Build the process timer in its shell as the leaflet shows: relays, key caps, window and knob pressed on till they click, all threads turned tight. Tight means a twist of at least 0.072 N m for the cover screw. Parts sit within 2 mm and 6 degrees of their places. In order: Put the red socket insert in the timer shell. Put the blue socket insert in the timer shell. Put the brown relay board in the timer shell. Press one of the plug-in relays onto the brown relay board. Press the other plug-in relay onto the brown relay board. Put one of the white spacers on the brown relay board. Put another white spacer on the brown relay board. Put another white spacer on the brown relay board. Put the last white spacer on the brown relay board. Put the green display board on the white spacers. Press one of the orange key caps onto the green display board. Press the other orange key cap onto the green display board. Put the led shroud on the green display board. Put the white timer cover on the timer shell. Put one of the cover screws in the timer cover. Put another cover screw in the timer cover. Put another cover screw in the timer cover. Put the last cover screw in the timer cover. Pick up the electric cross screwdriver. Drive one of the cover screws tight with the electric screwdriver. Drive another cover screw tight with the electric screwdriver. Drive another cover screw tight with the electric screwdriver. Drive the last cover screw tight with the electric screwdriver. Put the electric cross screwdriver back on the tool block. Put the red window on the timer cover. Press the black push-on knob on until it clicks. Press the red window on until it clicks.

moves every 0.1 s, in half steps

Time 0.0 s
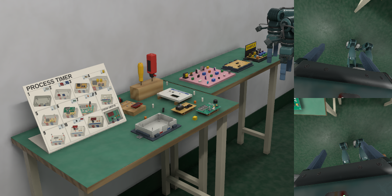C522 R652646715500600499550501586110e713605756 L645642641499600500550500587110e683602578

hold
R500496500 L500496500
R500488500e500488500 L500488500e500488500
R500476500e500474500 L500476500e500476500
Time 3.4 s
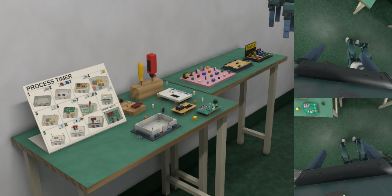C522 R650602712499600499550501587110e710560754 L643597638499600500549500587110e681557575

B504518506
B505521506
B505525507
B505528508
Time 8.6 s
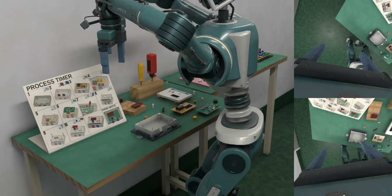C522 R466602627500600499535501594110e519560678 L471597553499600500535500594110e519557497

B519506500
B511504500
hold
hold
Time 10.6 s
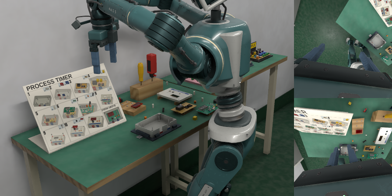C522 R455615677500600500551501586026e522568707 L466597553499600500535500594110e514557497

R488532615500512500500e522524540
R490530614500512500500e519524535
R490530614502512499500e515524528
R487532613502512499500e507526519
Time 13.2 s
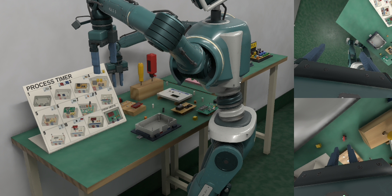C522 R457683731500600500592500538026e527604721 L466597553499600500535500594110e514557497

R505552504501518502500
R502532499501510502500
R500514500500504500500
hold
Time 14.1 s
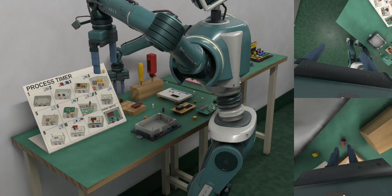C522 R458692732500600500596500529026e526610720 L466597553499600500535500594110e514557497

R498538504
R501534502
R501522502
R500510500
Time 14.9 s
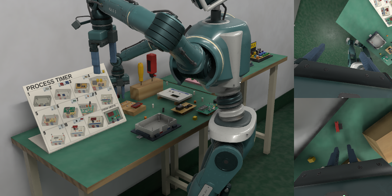C522 R457700732500600500596500529026e524615717 L466597553499600500535500594110e514557497

R500488500
R500476500e503476510
R500464500
R500464500500502500500
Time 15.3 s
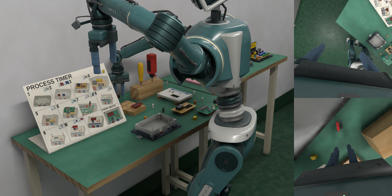C522 R457695732500600500596500529026e525611719 L466597553499600500535500594110e514557497

R501472502
R500484500
R500494500
hold
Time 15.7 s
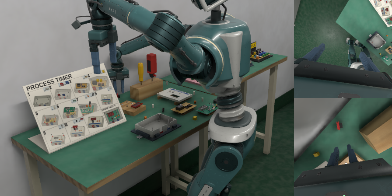C522 R457691732500600500596500528026e526609720 L466597553499600500535500594110e514557497

hold
hold
R500488500500500500493
R500474500500498500500
R504452502500492500500
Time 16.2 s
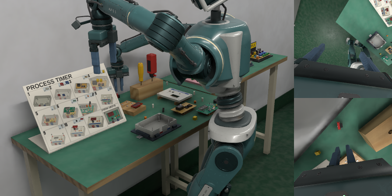C522 R457687732500600500596500529019e527607721 L466597553499600500535500594110e514557497

R513436502497482499500
R522428501492460495500
R528432500489438493500e518466517
R531436497488428491500e516464511
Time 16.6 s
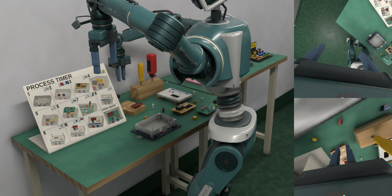C522 R462672732504600495580500560019e531600725 L466597553499600500535500594110e514557497

R537440496489424490500
R536454497492424491500
R532468499495424491500
R532482499497424490500
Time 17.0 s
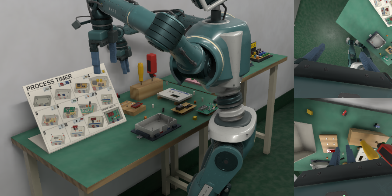C522 R470663732514599495534500594019e535595728 L466597553499600500535500594110e514557497

R529494501498426489500
R507514508499426487500e475500482
R481532511501426486500
R468540512503424486500
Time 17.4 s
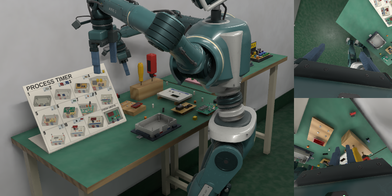C522 R470667733524597505479500598019e530595725 L466597553499600500535500594110e514557497

R466540514503424486500
R465538516506426487500
R466538518510426489500
R471534518511424491500
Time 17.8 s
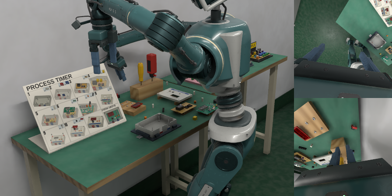C522 R462675737525594524430500571019e521602715 L466597553499600500535500594110e514557497

R474528518510424494500e494504494
R475526517510424494500e504498502
R477526516513424494500e508494509
R480528517513426499500
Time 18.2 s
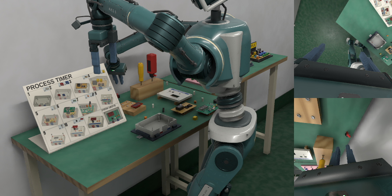C522 R457681741510590543402500522019e521603715 L466597553499600500535500594110e514557497

R480528517512428500500
R481532514510442501500
R483538510507460500500
R490534506503478501500
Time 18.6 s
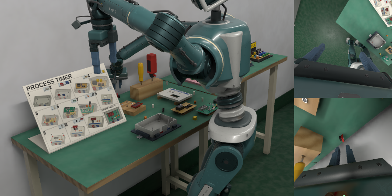C522 R454688743492587549401500483019e524604718 L466597553499600500535500594110e514557497

R495528503
R498516501501500502500
hold
R500500500
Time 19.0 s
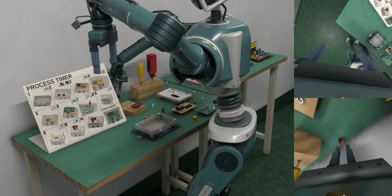C522 R453691744491586549402500482019e524607718 L466597553499600500535500594110e514557497

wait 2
R499506503
R500516504
R500528504
R500536507
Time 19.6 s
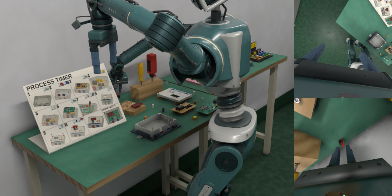C522 R453694745491586549402500482019e523609717 L466597553499600500535500594110e514557497

R500532507
R498522504
R498510501
hold
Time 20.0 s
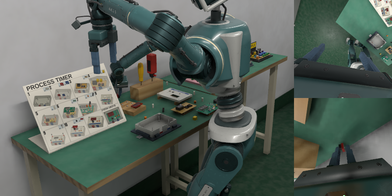C522 R453699746491586549402500482019e522613715 L466597553499600500535500594110e514557497

hold
R500500500500500500481
hold
R500500500
hold
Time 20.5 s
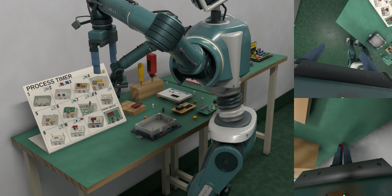C522 R453699746491586549402500482006e522613715 L466597553499600500535500594110e514557497

hold
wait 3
R500498500
R500494500
R500486500
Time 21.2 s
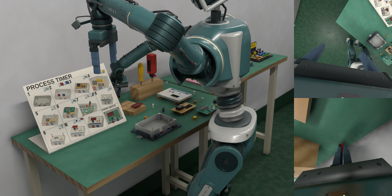C522 R453698746491586549402500482006e522613715 L466597553499600500535500594110e514557497

R500472500e502476508
R500454500e506464513
R500430500e511450519
R501412502e516444523
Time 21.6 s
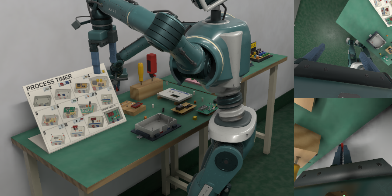C522 R453686746490586549402499482006e524605718 L466597553499600500535500594110e514557497

R501398502e517440520 Le502500499
R500396500e519440516
R500406500
R500424500
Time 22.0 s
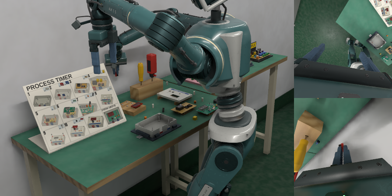C522 R453665745490587549402499482006e528593722 L466597553499600500535500594110e514557497

R499448503
R498470501
R500486500
hold
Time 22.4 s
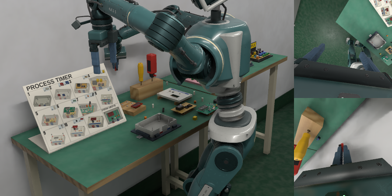C522 R453659746491587549402500482006e529589723 L466597553499600500535500594110e514557497

hold
hold
B499498501
B495493503
B490486506
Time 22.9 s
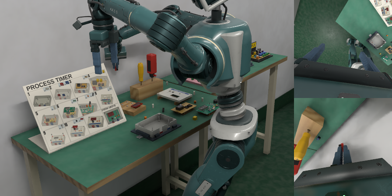C522 R454659746491587549402500481006e530589724 L468597554499600500534500594110e515557497

B486480509
B483474511
B480470513
B478467514
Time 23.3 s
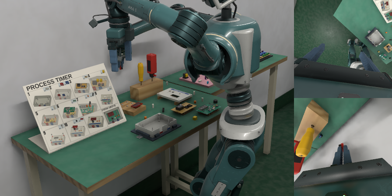C522 R460659750489587549402500478006e537589730 L481597558499600500531500595110e529557503

B478466514
B479467514
B480470513
B483474511
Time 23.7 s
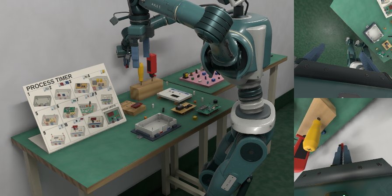C522 R468659756487587548403500474006e545589739 L497597565499600500527500596110e547557512

B487480509
B491486506
B495494503
hold
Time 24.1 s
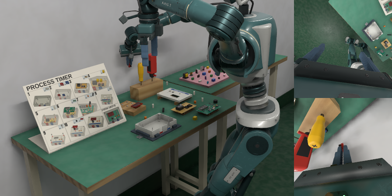C522 R471659758486587548404499473006e549589743 L502597568499600500526500597110e555557516

hold
hold
hold
hold
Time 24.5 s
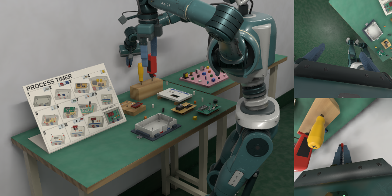C522 R471659758486587548404500473006e549589742 L502597567499600500526500597110e555557516

hold
R499488498500496500500
R500476496500488500500
R505466478500478500500
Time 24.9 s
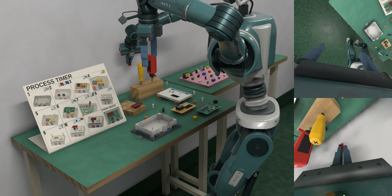C522 R471656757483587547406500467006e550588743 L502597567499600500526500597110e555557516

R514466454500470500500
R523484423500460500500
R531510401500452500500
R535524392500450500500e516492511
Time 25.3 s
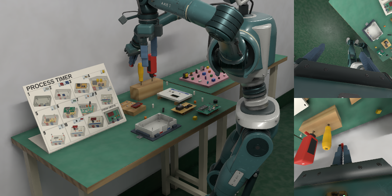C522 R476654739469586540421499439006e556584748 L502597567499600500526500597110e555557516

R534528390499450498500e508494505
R535530388499450498500
R536532389499450498500
R538530388499448498500
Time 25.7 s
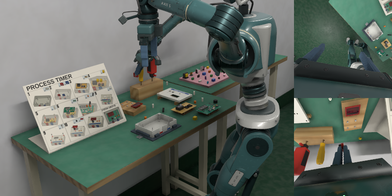C522 R483660714457586526449500414006e557584749 L502597567499600500526500597110e555557516

R538530388500448500500e482506485
R537530387498450501500e477504481
R537530387497450499500
R538528388499450498500
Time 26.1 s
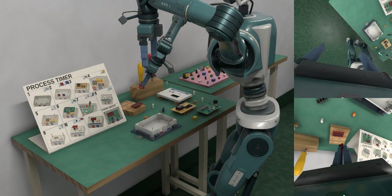C522 R491667690450587507486500401006e552585745 L502597567499600500526500597110e555557516

R539528387500450500500
R539528387500448500500
R539530387498448501500
R540528389498450501500
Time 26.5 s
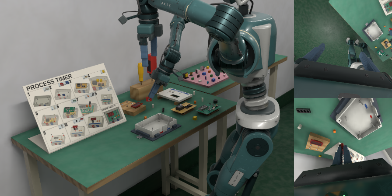C522 R500673665451586488524500403006e544590737 L502597567499600500526500597110e555557516

R542528388500450500500
R542530388499450498500
R541532393499450498500
R535536411498456501500
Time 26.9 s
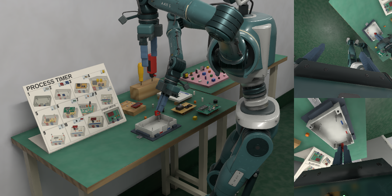C522 R508680641459587471558500419006e535594723 L502597567499600500526500597110e555557516

R525540433498464501500
R515536463500474500500
R506528487500484500500
R502514499
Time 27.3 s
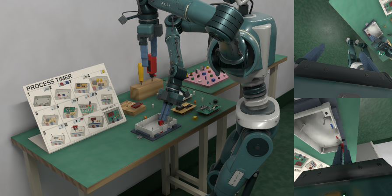C522 R511687634464586464571500430006e531599716 L502597567499600500526500597110e555557516

hold
hold
hold
R495506503
R491512505
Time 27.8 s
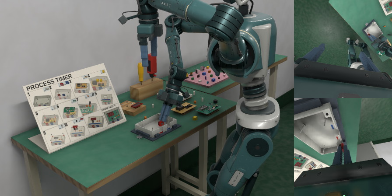C522 R511688634464586464571500429006e532600717 L502597567499600500526500597110e555557516

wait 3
R500500500
hold
R500502500
R500504500499498498500
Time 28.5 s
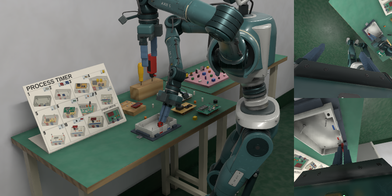C522 R510689635464586464571500429006e532600717 L502597567499600500526500597110e555557516

R500504500
R500504500
R501506502
hold
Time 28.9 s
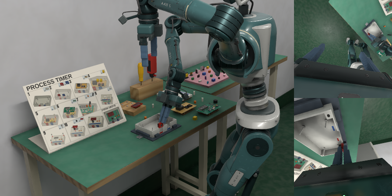C522 R510690635465586464572499430006e532601717 L502597567499600500526500597110e555557516

R501506502
hold
R499502498
R498502497
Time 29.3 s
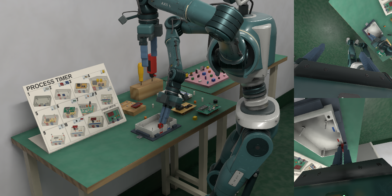C522 R510691635465586464571499430006e532602717 L502597567499600500526500597110e555557516

hold
R500504500
R503504501
R503506501
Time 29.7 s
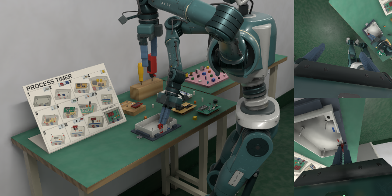C522 R510692635465586464571499430006e532602717 L502597567499600500526500597110e555557516

R503504501
R501504502
R498504501
R497506499
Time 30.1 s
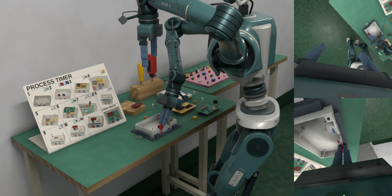C522 R510692635465586464571499430006e532603717 L502597567499600500526500597110e555557516

R497504499
R500504500
R502504499
R502504499
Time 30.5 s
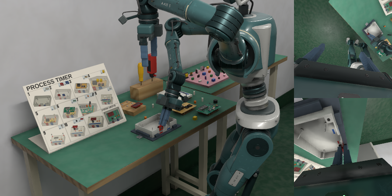C522 R510693635465586464571499430006e532604716 L502597567499600500526500597110e555557516

R502502499
hold
hold
R502502499
R502504499499500498500
